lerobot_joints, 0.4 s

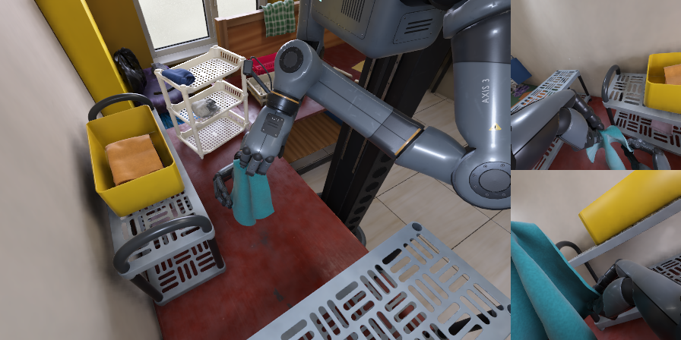R joints -3 -1 -44 65 -1 20 70, 453 137 166, 16 94 -29, 98 -11 17, 0, tips 16 37 124, 24 51 125, 6 50 125, -13 48 121. L joints 1 46 -50 140 -10 -103 120, 405 171 341, 24 -22 -95, -57 -82 5, 0, tips 11 -37 123, 24 -50 125, 6 -55 126, -13 -48 121. Torso joints 871. Base. Camera 500 534 743, -19 -63 -75, -94 33 -3
{"right_j1.pos": -3.3, "right_j2.pos": -0.6, "right_j3.pos": -44.2, "right_j4.pos": 64.6, "right_j5.pos": -1.3, "right_j6.pos": 19.6, "right_j7.pos": 70.1, "right_grip.pos": 0, "right_thumb_x.pos": 16.3, "right_thumb_y.pos": 37.0, "right_thumb_z.pos": 124.2, "right_index_x.pos": 23.8, "right_index_y.pos": 50.6, "right_index_z.pos": 124.9, "right_middle_x.pos": 5.6, "right_middle_y.pos": 50.0, "right_middle_z.pos": 125.3, "right_ring_x.pos": -12.6, "right_ring_y.pos": 47.6, "right_ring_z.pos": 120.6, "left_j1.pos": 1.3, "left_j2.pos": 46.3, "left_j3.pos": -50.3, "left_j4.pos": 140.4, "left_j5.pos": -9.9, "left_j6.pos": -102.7, "left_j7.pos": 119.9, "left_grip.pos": 0, "left_thumb_x.pos": 11.3, "left_thumb_y.pos": -37.0, "left_thumb_z.pos": 123.4, "left_index_x.pos": 23.7, "left_index_y.pos": -49.7, "left_index_z.pos": 124.7, "left_middle_x.pos": 5.6, "left_middle_y.pos": -54.5, "left_middle_z.pos": 125.6, "left_ring_x.pos": -12.6, "left_ring_y.pos": -47.6, "left_ring_z.pos": 120.9, "t1.pos": 870.9, "forward.pos": 0.0, "left.pos": 0.0, "turn_left.pos": 0.0}

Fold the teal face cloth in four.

{"right_j1.pos": -7.3, "right_j2.pos": 2.5, "right_j3.pos": -43.7, "right_j4.pos": 73.4, "right_j5.pos": -4.0, "right_j6.pos": 12.1, "right_j7.pos": 70.2, "right_grip.pos": 0, "right_thumb_x.pos": 19.3, "right_thumb_y.pos": 58.7, "right_thumb_z.pos": 115.5, "right_index_x.pos": 22.8, "right_index_y.pos": 37.0, "right_index_z.pos": 119.1, "right_middle_x.pos": 5.6, "right_middle_y.pos": 43.0, "right_middle_z.pos": 121.8, "right_ring_x.pos": -12.1, "right_ring_y.pos": 47.4, "right_ring_z.pos": 120.5, "left_j1.pos": 0.9, "left_j2.pos": 48.6, "left_j3.pos": -50.1, "left_j4.pos": 141.0, "left_j5.pos": -8.6, "left_j6.pos": -99.4, "left_j7.pos": 117.0, "left_grip.pos": 0, "left_thumb_x.pos": 19.3, "left_thumb_y.pos": -57.7, "left_thumb_z.pos": 115.6, "left_index_x.pos": 22.7, "left_index_y.pos": -38.0, "left_index_z.pos": 119.8, "left_middle_x.pos": 5.6, "left_middle_y.pos": -46.5, "left_middle_z.pos": 122.4, "left_ring_x.pos": -13.1, "left_ring_y.pos": -47.5, "left_ring_z.pos": 120.9, "t1.pos": 871.0, "forward.pos": 0.0, "left.pos": 0.0, "turn_left.pos": 0.0}
